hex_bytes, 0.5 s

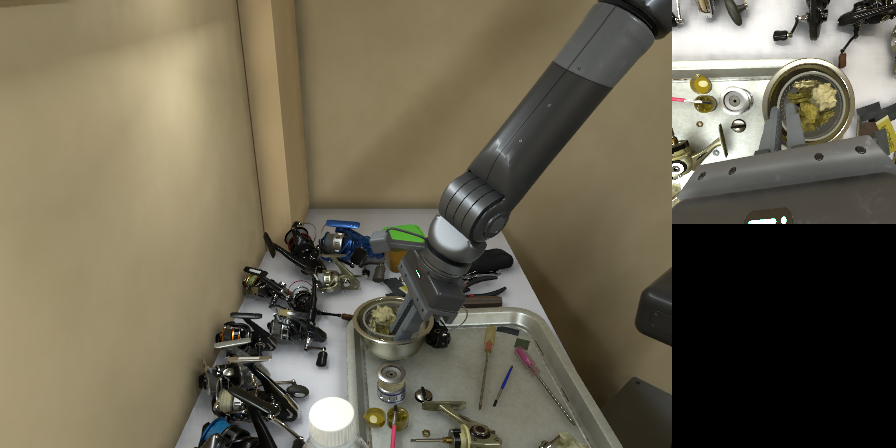R 73 476 631, -41 91 8, -20 -18 96, 9. Camera 1295, -2 43 90, 100 5 0

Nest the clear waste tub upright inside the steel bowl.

8D28654177F97EC7FA8DB
